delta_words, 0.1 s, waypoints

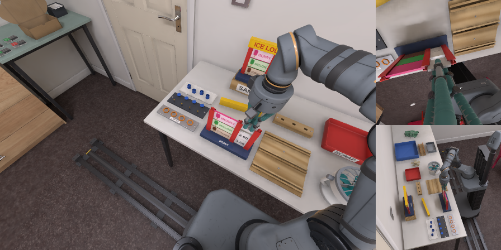R 229 486 312, 1 100 0, 100 -1 -4, 12. Base. Camera 670, 0 84 54, 100 0 0

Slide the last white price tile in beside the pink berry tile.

R down 16 tipaway 0 close 3 B500500500
